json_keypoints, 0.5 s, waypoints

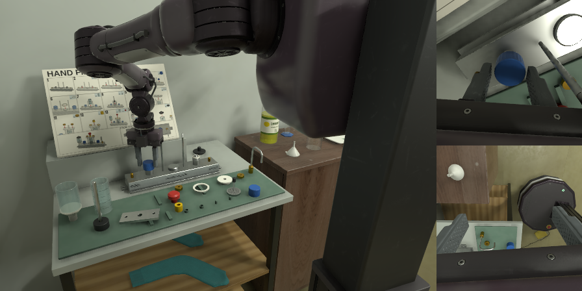R 420 -331 363, -1 0 -100, -96 -26 1, 110. L 538 334 84, 0 0 -100, -40 -92 0, 45. Camera -404 382 531, 88 -28 -39, -31 -95 1
{"right": {"points": [420.5, -331.8, 482.8, 482.4, -314.3, 362.4, 357.0, -348.5, 363.2]}, "left": {"points": [538.4, 333.7, 203.8, 525.1, 304.0, 83.7, 551.5, 363.8, 83.8]}}

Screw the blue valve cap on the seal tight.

{"right": {"points": [420.8, -332.0, 482.5, 482.7, -314.4, 362.1, 357.3, -348.6, 362.9]}, "left": {"points": [541.0, 334.8, 203.0, 517.0, 322.9, 83.0, 564.3, 347.5, 82.9]}}
